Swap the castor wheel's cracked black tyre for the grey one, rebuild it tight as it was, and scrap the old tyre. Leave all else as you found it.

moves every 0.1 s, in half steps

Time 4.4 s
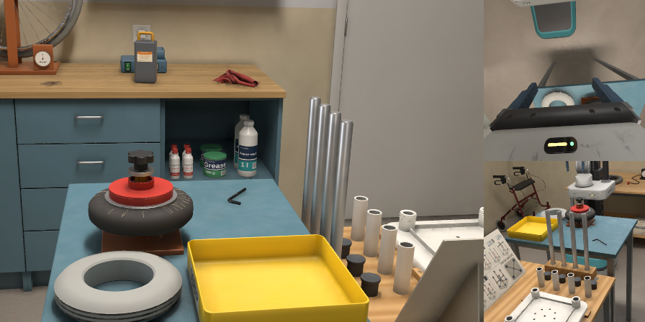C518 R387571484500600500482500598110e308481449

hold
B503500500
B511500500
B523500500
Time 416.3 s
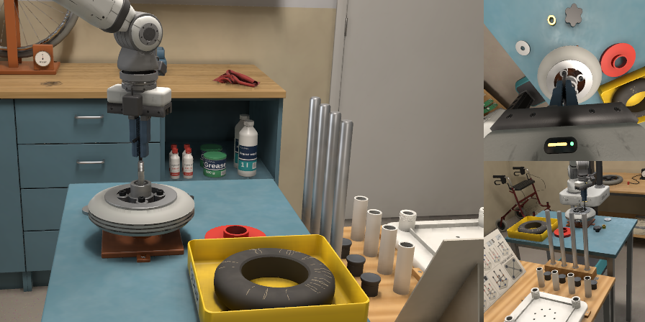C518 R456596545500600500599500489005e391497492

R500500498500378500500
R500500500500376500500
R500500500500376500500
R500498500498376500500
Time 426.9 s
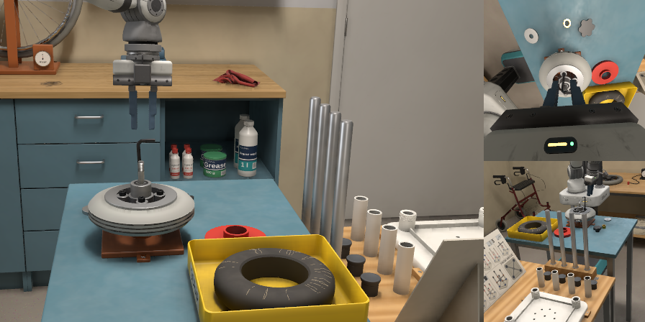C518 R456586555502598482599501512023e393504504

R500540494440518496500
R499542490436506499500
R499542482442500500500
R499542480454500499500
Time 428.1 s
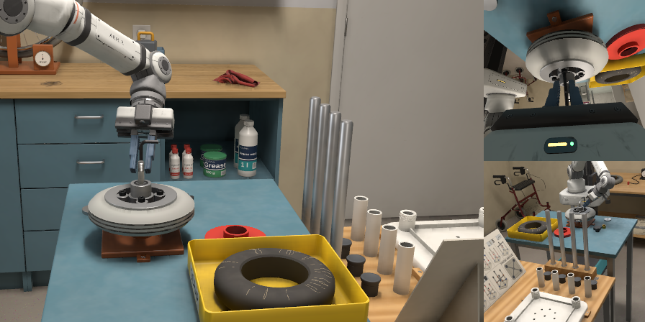C518 R456604546500571429600500501013e402525521

hold
hold
hold
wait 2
R498484500
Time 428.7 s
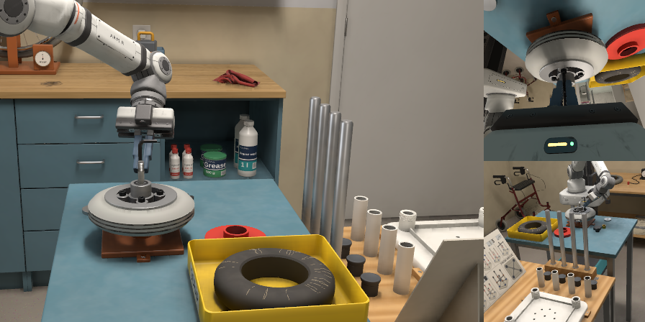C518 R456604546500571429600500501006e402525521

R500470500502500500500
R507470510508502499500
R518482521516506499500
R535492544530510500500
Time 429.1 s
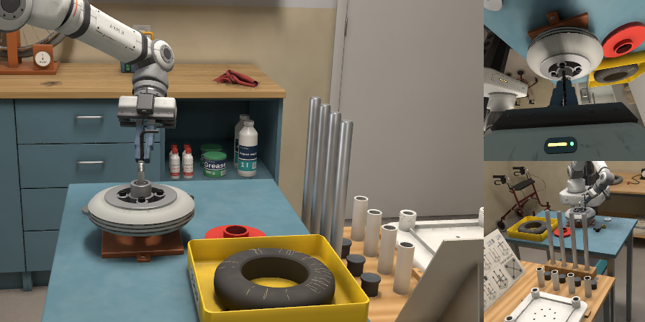C518 R458599548499574433600500499006e402524520

R551494562546514499500
R560494576558516496500
R566496581562518493500
R569500585564518491500
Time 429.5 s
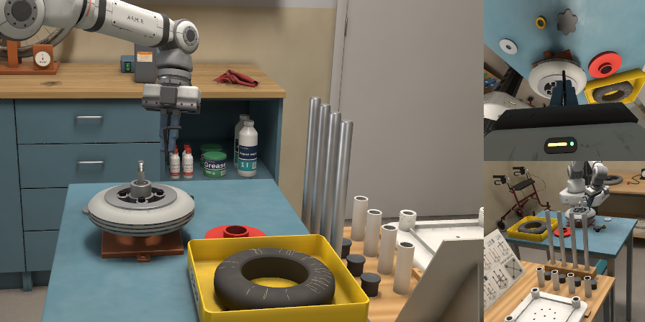C518 R469598562495593465599500487006e408527517

R570504585563518489500
R570506585563518485500
R570510585563518483500
R569520585565518483500
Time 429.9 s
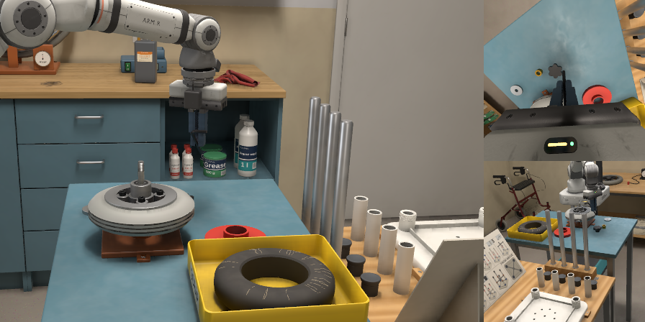C518 R483600580502600508597500475006e413529514

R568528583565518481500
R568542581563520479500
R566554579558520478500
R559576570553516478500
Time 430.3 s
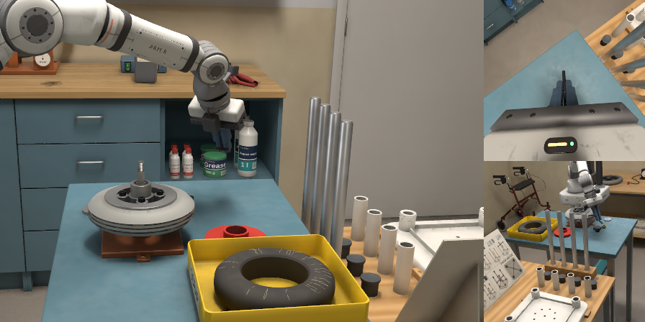C518 R497608596519586547593501462006e417532512

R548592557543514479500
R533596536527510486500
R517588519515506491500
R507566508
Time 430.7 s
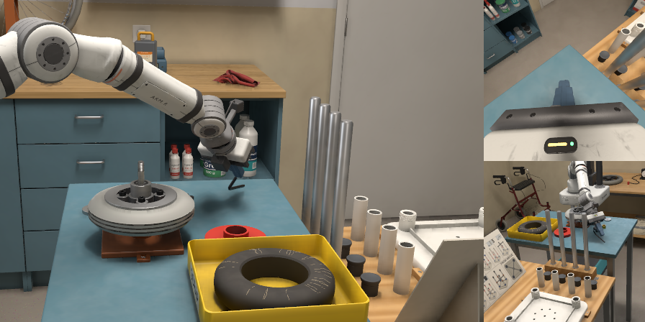C518 R505626605531572563590500456000e421543515

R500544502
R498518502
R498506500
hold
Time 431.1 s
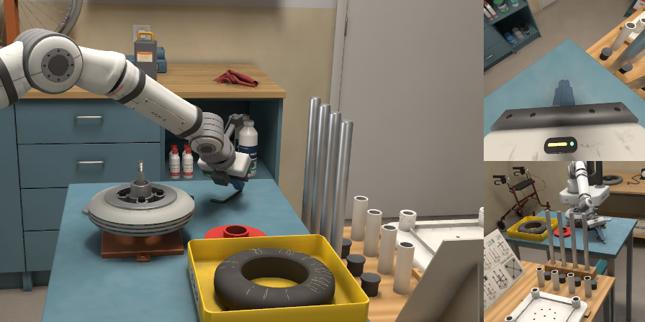C518 R505632605532571563590500456000e422547516

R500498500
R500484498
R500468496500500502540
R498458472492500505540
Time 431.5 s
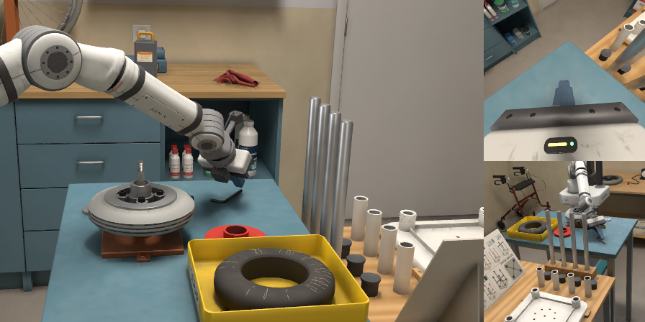C518 R505629605531571563590500455000e422545516

R498464444484500507540
R497470410475500512540
R496478386467500516540
R496484372463500519540
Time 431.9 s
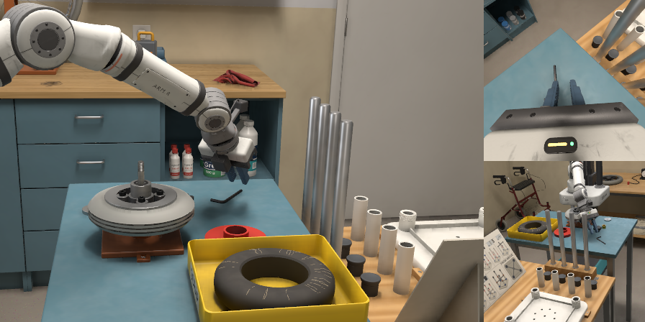C518 R504623589525582551590500456027e421535509

R496490368461500519538
R496494368461500519500
R496498368461500519500
R496500368461500519500
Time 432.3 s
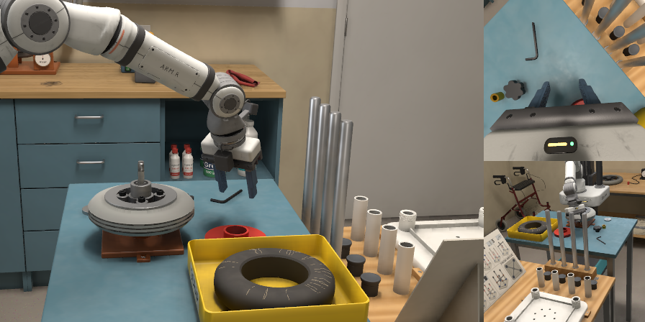C518 R503621562514595528590500456063e422528501

R494504370461500519500
R496508386465500519500
R497510406471500514500
R497518438481500509500
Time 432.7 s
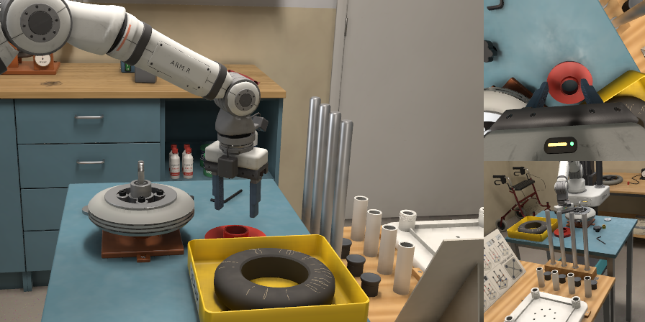C518 R503622538502600505590500456065e425528496

R498522468490500505500
R499518488496500502500
hold
hold
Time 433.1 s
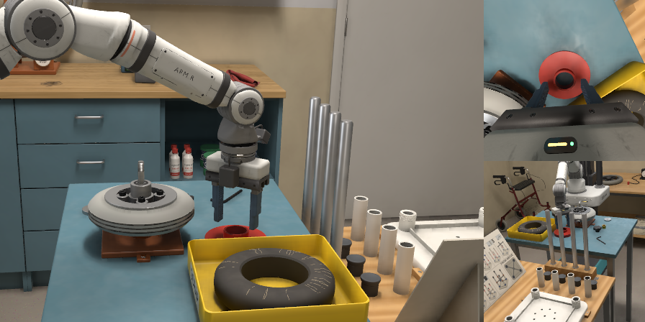C518 R503625534500600500590500456065e426530496

hold
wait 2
R500510502
R502522502
R502528502
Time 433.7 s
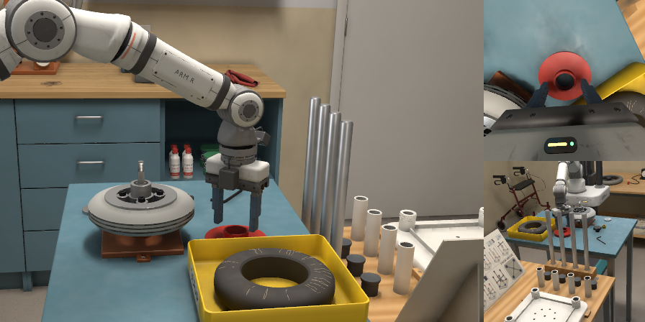C518 R503627534500600500590500456065e427531496

R500524500
R500514500
R500504500500500500472
hold
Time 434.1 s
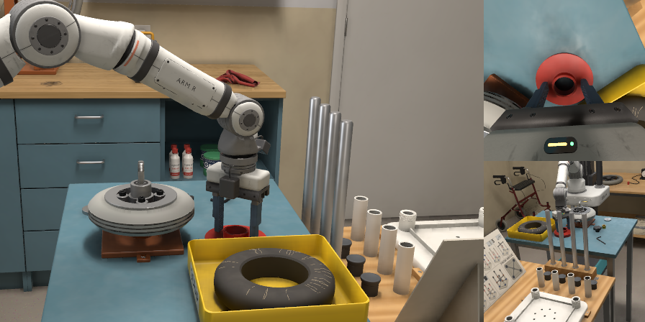C518 R503631535500600500590500456065e428533496

hold
hold
hold
hold
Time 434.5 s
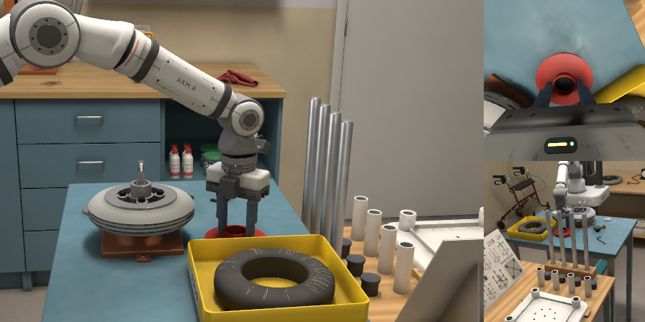C518 R503631534500600500590500456048e427533496

hold
hold
R498476500
R498448500
R492412501
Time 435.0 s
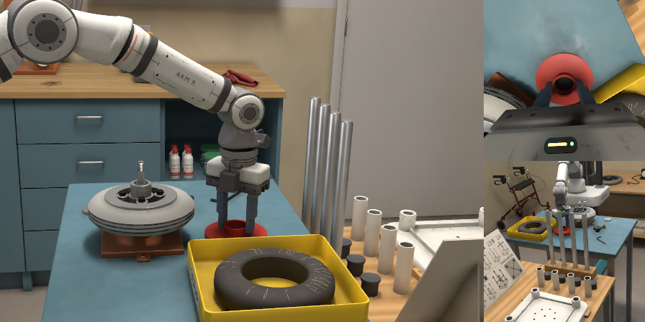C518 R503626535500600500590500456048e426530496

R484392499
R470380500
R452382502
R430394503
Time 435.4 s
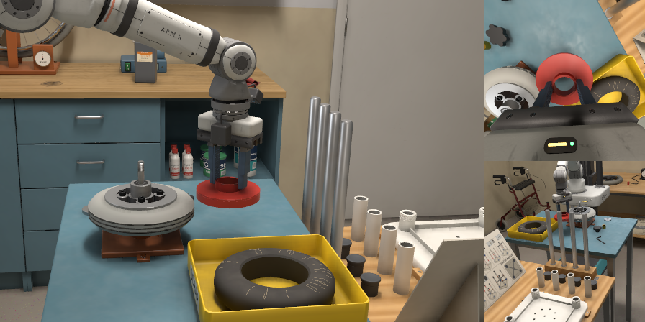C518 R497603535500600500590500456048e418518493

R412408505
R394430506
R384450505
R380472505
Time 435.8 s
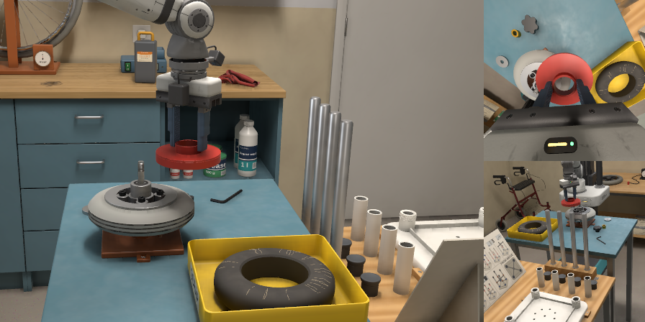C518 R477588536501600500590500456048e401501489

R388486506
R416498504
R446510502
R474528502
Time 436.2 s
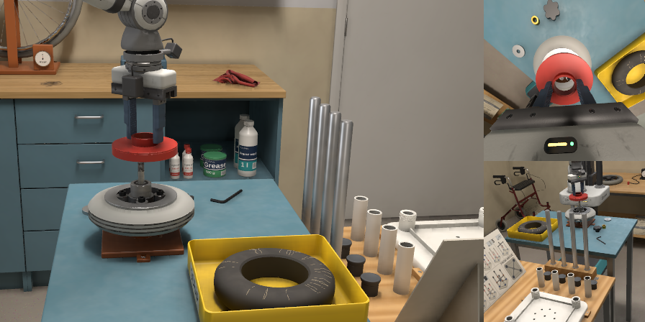C518 R458587536500600500590500456048e388493486

R492544501
R500548500
R502542500
R500524500
